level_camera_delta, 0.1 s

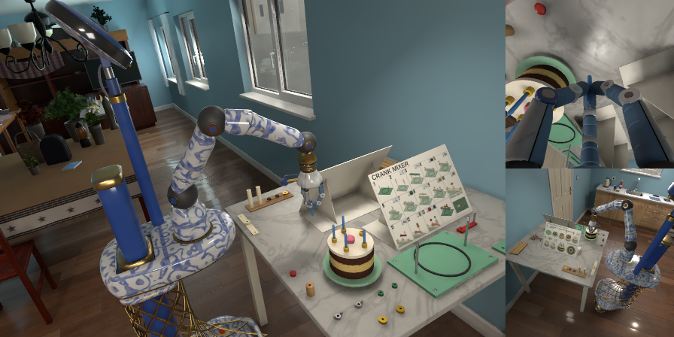R 117 667 1066, 0 100 1, 48 -1 88, 3, tips 0 -10 146, 8 5 146, -8 5 146. Base. Camera 876, -7 41 91, 99 16 0

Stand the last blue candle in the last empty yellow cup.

R500500500500500500497t500509495i491494495m509494495 B508466520
